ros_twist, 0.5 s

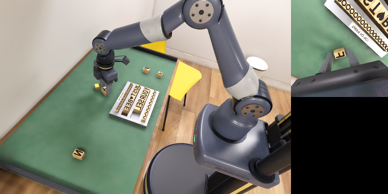R 602 16 38, 0 1 -100, -83 56 1, 42. Base. Camera 351 536 627, 9 -68 -73, -94 -29 15

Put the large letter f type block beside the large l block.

twist: {linear: {x: 0.001, y: -0.001, z: -0.005}, angular: {x: 0.00, y: 0.00, z: 0.01}}
gripper: {position: 0.022}
cmd_vel: {linear: {x: 0.000, y: 0.000}, angular: {z: 0.000}}
